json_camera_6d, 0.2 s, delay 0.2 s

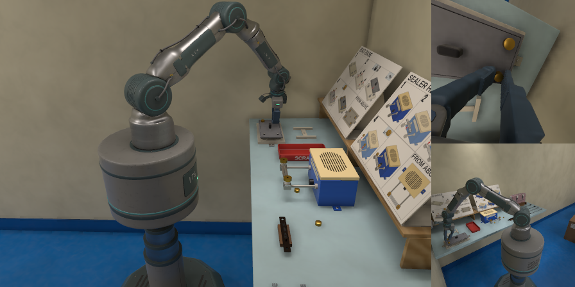R 291 -120 1602, 6 75 66, 7 -66 75, 16. Base. Camera 644, -5 -90 -43
{"arm": {"position": [0.291, -0.120, 1.602], "rotation": [-0.995, 0.000, 0.095, 0.072, -0.658, 0.749], "gripper": 0.016}, "base": [0.000, 0.000, 0.000]}

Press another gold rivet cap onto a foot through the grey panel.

{"arm": {"position": [0.291, -0.121, 1.602], "rotation": [-0.996, -0.001, 0.095, 0.072, -0.657, 0.751], "gripper": 0.031}, "base": [0.000, 0.000, 0.000]}
